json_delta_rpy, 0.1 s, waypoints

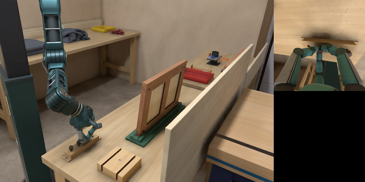R 55 -351 827, 13 15 -98, -98 19 -10, 9, tips 0 -11 151, 12 7 151, -11 6 152. Base. Camera -242 -1106 1422, 54 73 -43, 81 -58 3

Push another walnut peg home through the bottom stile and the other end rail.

{"arm": {"position": {"x": -1.2, "y": -0.5, "z": 1.6}, "rotation": {"roll": 0.1, "pitch": 0.1, "yaw": 0.1}, "grip": 0.18, "thumb": {"thumb_x": 0.0, "thumb_y": 26.7, "thumb_z": -18.7}, "index": {"index_x": -33.0, "index_y": -19.0, "index_z": -28.0}, "middle": {"middle_x": 34.3, "middle_y": -19.6, "middle_z": -30.2}}, "base": {"forward": -1.1, "left": 0.0, "turn_left": 0.0}}
